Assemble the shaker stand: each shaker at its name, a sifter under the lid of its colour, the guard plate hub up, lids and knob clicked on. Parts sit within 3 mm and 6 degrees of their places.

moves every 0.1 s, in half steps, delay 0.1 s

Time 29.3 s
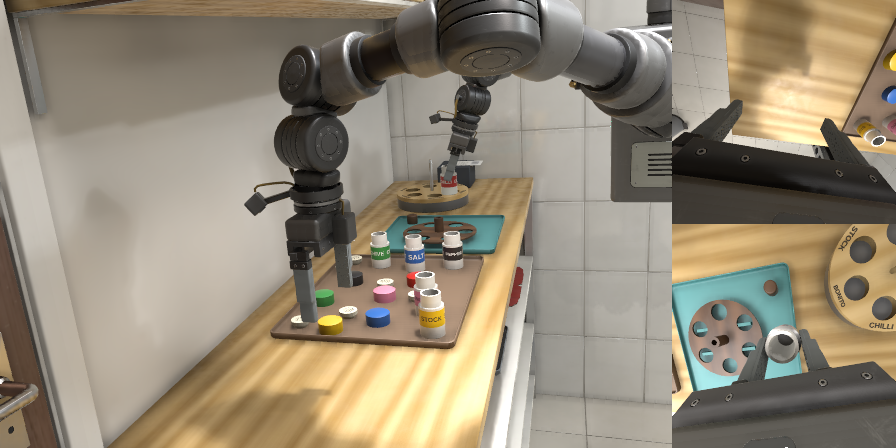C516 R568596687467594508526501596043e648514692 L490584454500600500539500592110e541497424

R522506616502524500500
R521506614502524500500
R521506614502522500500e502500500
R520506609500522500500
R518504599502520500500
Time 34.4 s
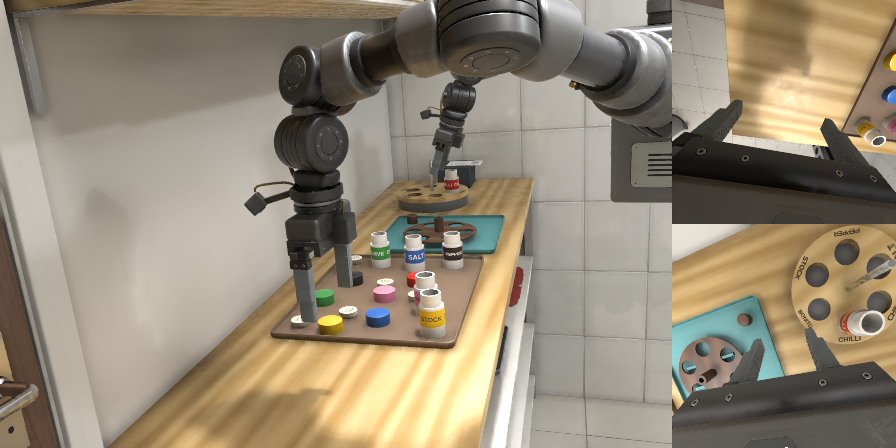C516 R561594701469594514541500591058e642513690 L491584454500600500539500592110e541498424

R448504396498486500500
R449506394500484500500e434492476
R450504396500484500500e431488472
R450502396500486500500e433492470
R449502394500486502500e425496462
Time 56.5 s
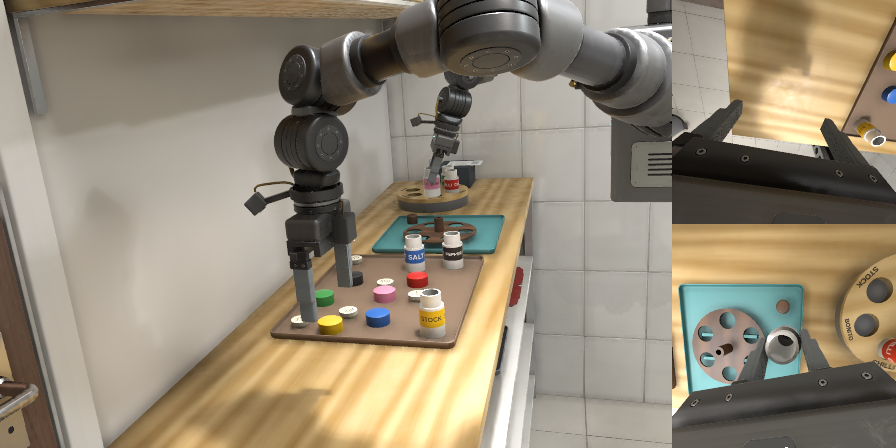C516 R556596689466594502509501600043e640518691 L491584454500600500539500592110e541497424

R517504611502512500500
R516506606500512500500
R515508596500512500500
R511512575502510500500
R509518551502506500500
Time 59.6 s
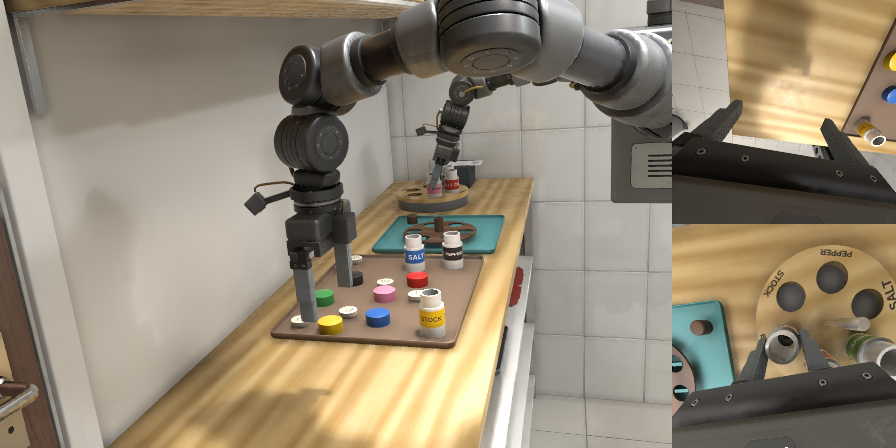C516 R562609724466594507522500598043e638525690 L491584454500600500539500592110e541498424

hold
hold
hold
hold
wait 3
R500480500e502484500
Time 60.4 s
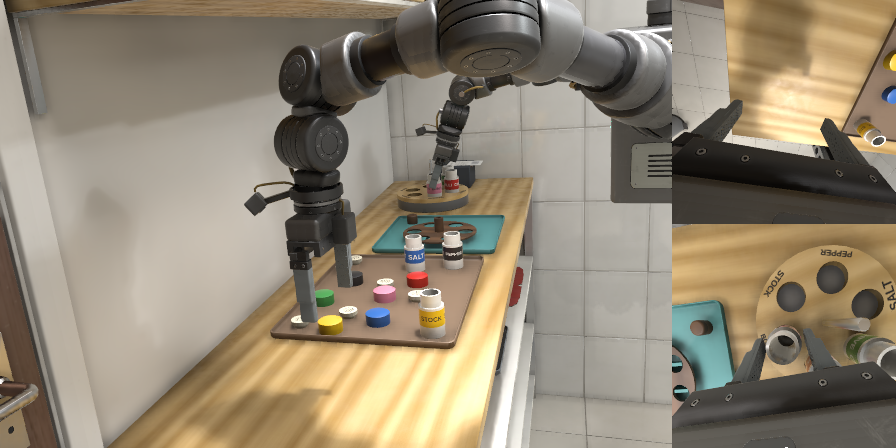C516 R562609724466594507522500598053e638525690 L490584454500600500539500592110e541498424

R500458498e506472501
R499436496e504462499
R501432488500500500505
R497448467500496500500
R495468441500494500500
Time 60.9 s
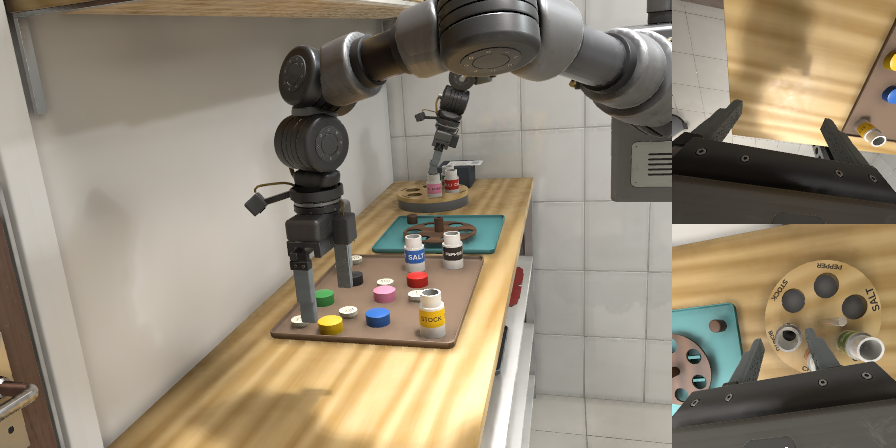C516 R562596722466594507522500598058e640519691 L491584454500600500539500592110e541497424

R496490413500490498500
R494498394500488500500
R493502381498486500500
R493504381498486500500e498498500
R491504379498486500500e488494497
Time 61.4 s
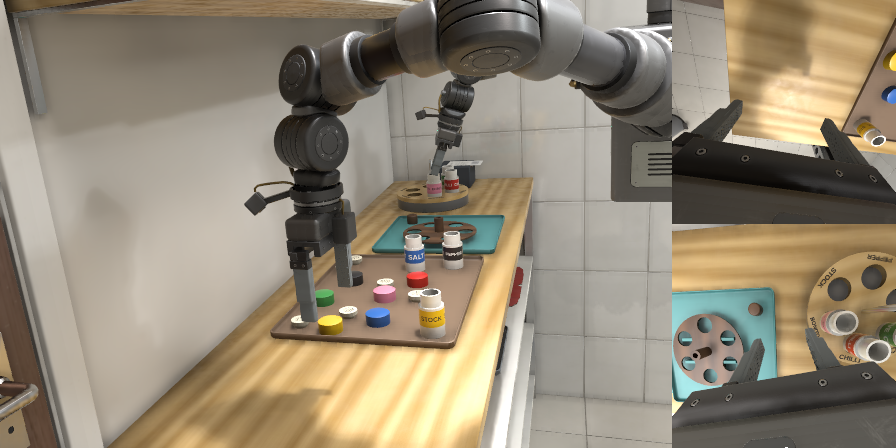C516 R561594697466594504512500599058e644517691 L491584454500600500539500592110e541497424

R491504381500486500500e481494495
R493506381500486500500e471498493
R493506381498486500500e460496489
R493504381498486500500e450494484
R493504381498486500500e443496481
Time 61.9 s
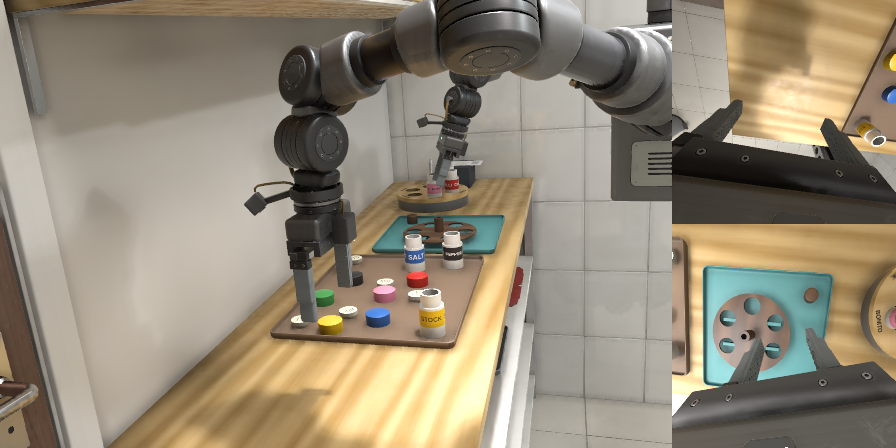C516 R558595667466594500500500600058e638516690 L491584454500600500539500592110e541497424

R492504383498486500500e439492478
R493506381498486500500
R493504381500486500500
R493504379500486500500
R493504381500486500500
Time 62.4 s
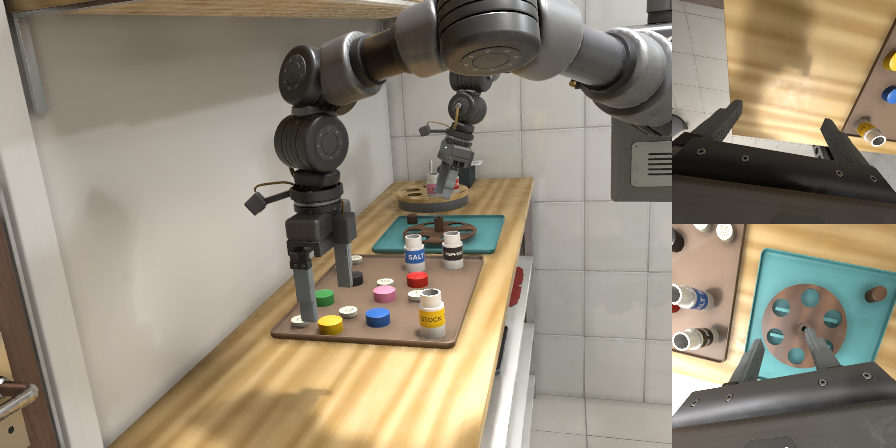C516 R556596636466594496488500599058e621514683 L491584454500600500539500592110e541497424

R493506381500486500500e413492443
R495506382498486500500e414488435
R494504384498486500500
R494504392500488500500
R494504400500488500500
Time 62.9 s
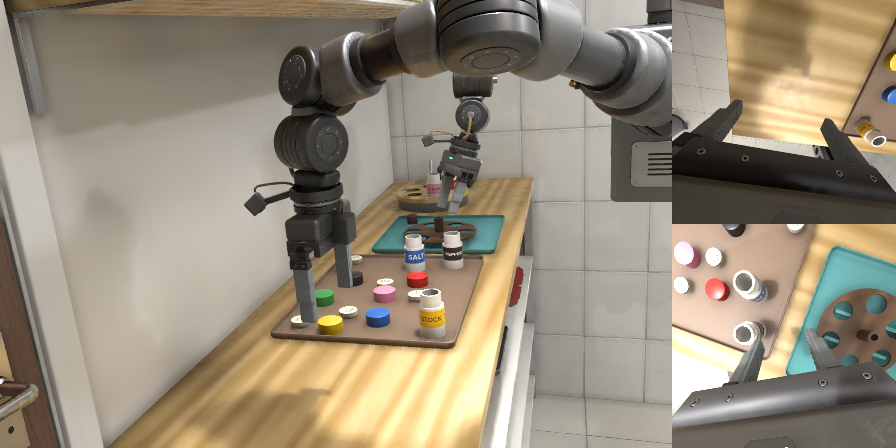C516 R554598606467594492476500597058e599513668 L490584454500600500539500592110e541497424

R496510421500490500500
R497518444
R499522469500496500500
R500522490
R500516498
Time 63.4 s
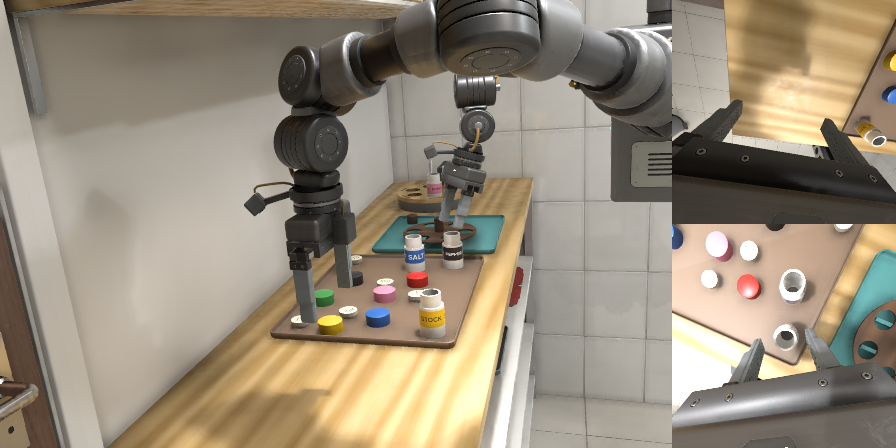C516 R553602590468594490470500595058e586515653 L490584454500600500539500592110e541497424

R500510500
hold
hold
hold
hold
hold
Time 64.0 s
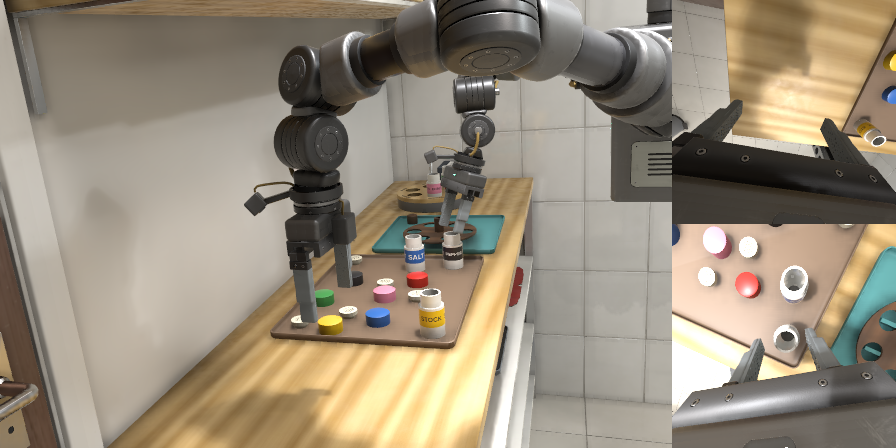C516 R553603590467594490470500595058e585517653 L490584454500600500539500592110e541497424

R501510502
R500522500
R500540500
R500550502
R501546502e498534500
R502528500
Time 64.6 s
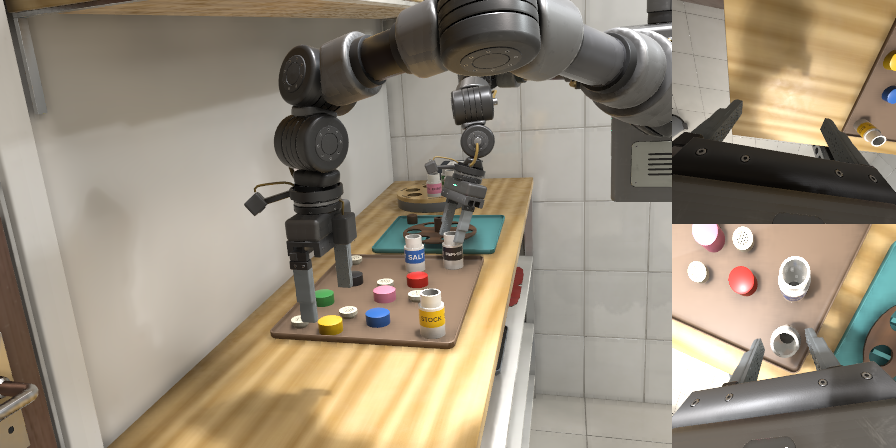C516 R553611590468594490470500595058e585524653 L490584454500600500539500592110e541497424

R500514500
R500506500
hold
hold
R502500500498500500460
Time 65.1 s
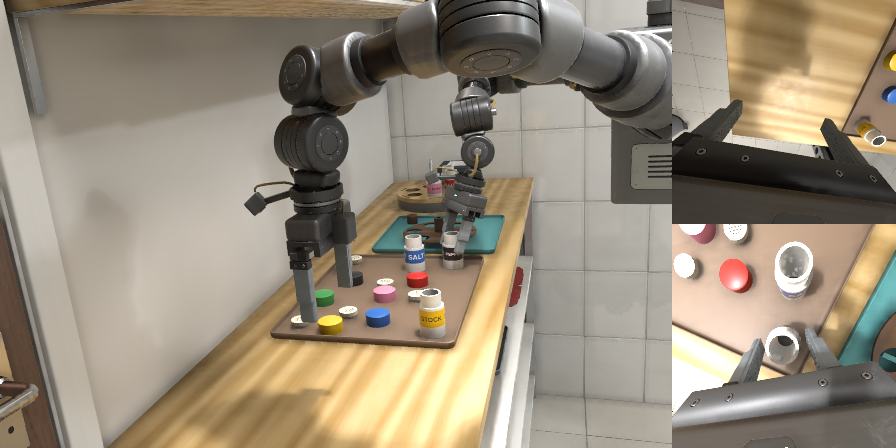C516 R553615590467594490470500595058e585527653 L490584454500600500539500592110e541498424

R502500500500500500460
R500500500500500500460
hold
hold
hold
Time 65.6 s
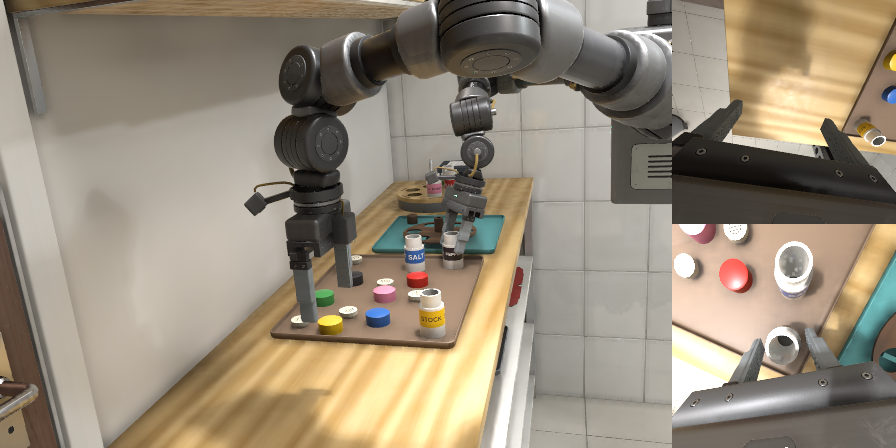C516 R553615590468594490470500595054e585527654 L490584454500600500539500592110e541498424

R502500500500500500460
R502500500500500500490
R502500500500500500490
R500500500500500500490
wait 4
R500488500
R500474500
R500462500
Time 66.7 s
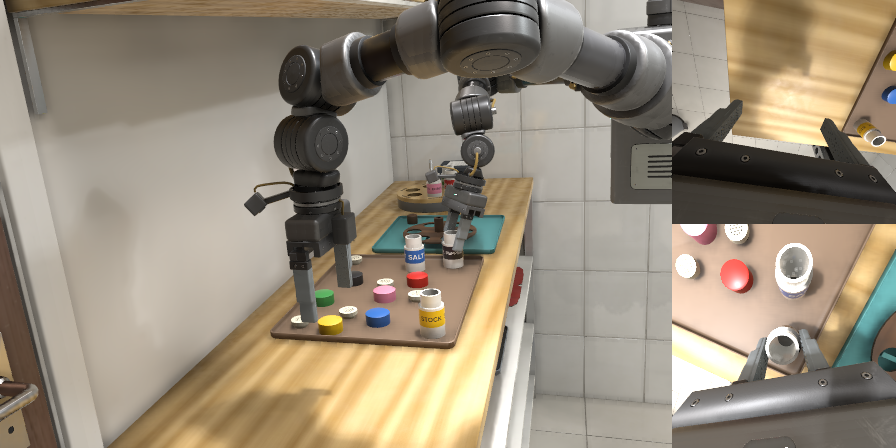C516 R553614590467594490470500595042e585526654 L490584454500600500539500592110e541498424

R502460500
R502468500
R500478500
hold
hold
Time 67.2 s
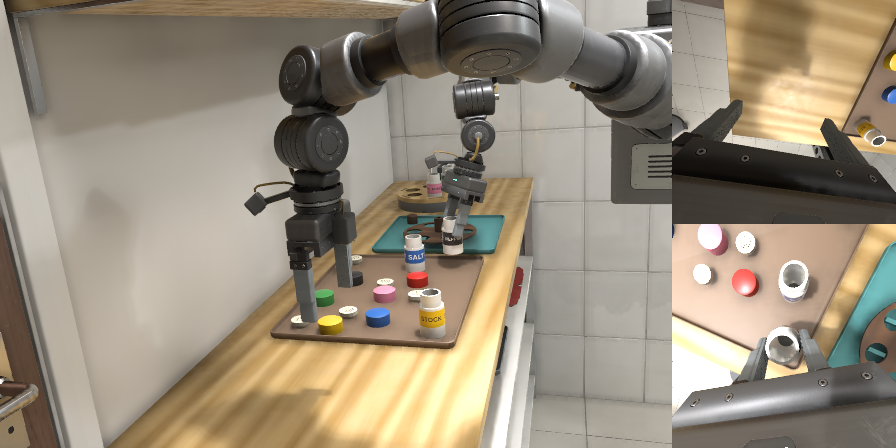C516 R553606590467594490470500595042e585520654 L490584454500600500539500592110e541498424

hold
B500500504
B500500515
B500500531
R501498496 L501502494 B500500547
R499498494 L502502492 B500500560
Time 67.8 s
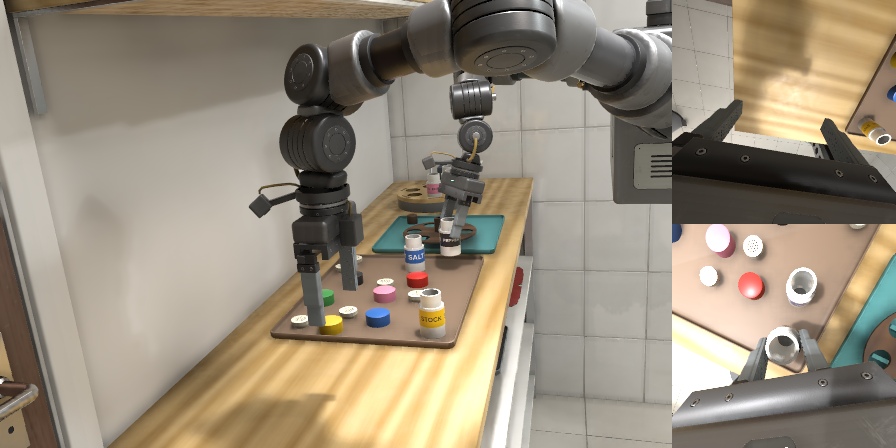C516 R551606587468594488466500594042e580520651 L494584448500600500535500594110e545498419

L504500493 B500500569
B500500571
B500500571
R501498502 B500500566
B500500557
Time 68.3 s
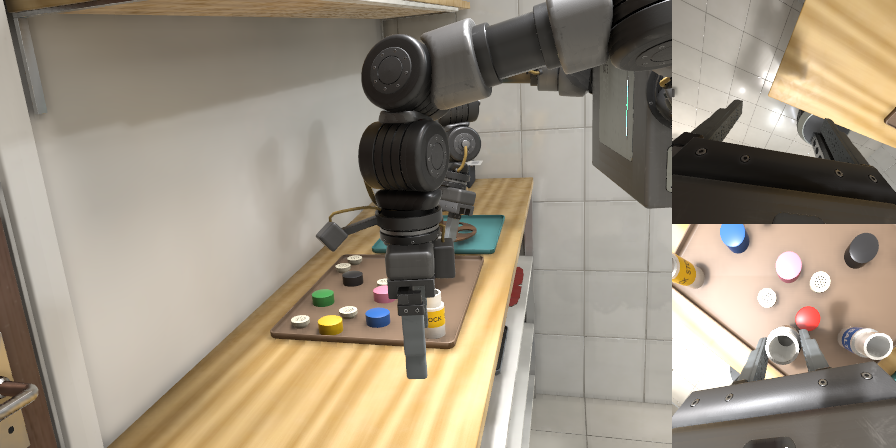C516 R541606560472594481445500583042e554520629 L519584411500600500511500599110e576498396

L500500502 B500500542
B500500527
R499500506 L497498505
hold
L497498505
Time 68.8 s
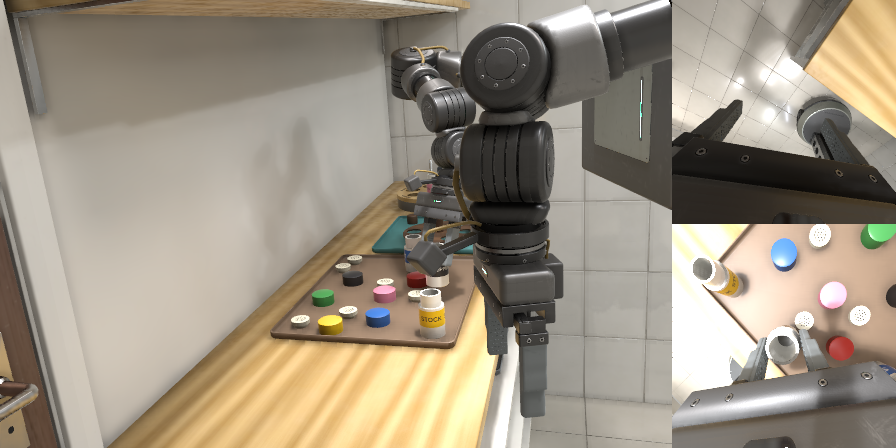C516 R538606544475594478434500575042e541519615 L537584393500600500497500600110e596498387

hold
hold
R502498499
hold
hold
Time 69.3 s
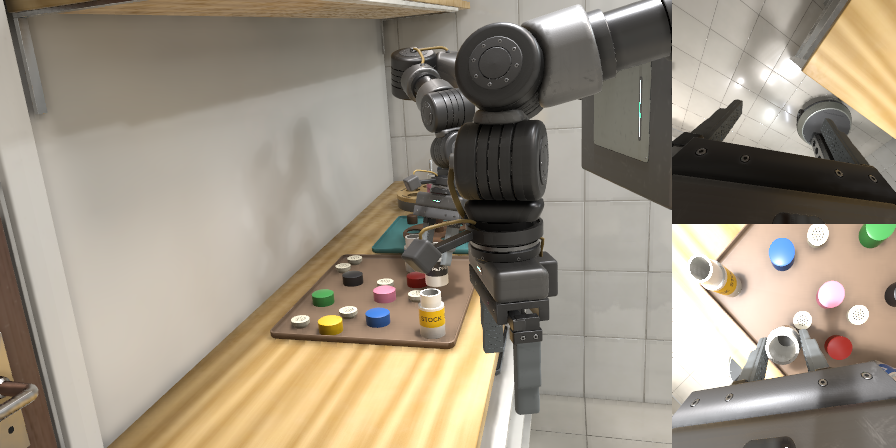C516 R538606544475594477434500575042e542519615 L536584394500600500498500600110e595498387

R499498504
R498492510500502500500
R495482523500504500500
R485472554500510500500
R477464583500516500500
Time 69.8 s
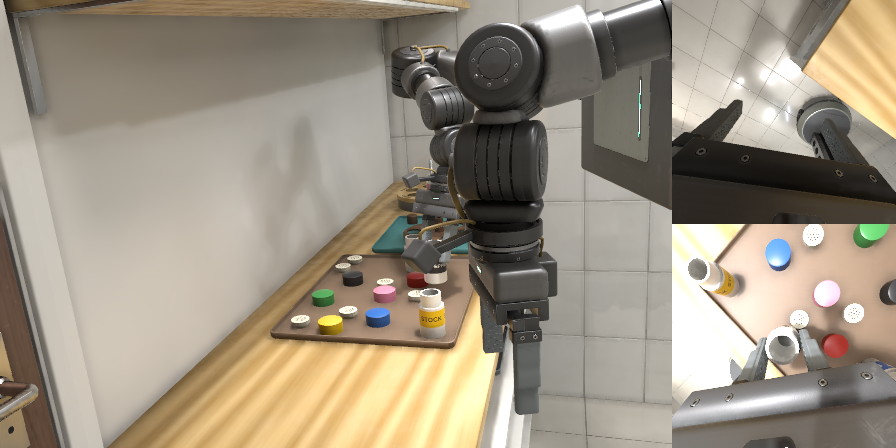C516 R538604547474594478435500576042e542518618 L536584394500600500498500600110e595498387

R470460602500518500500
R468458610500520500500
R468458610500520500500e554470603
R469460606500520500500e557472591
R472470604500520500500
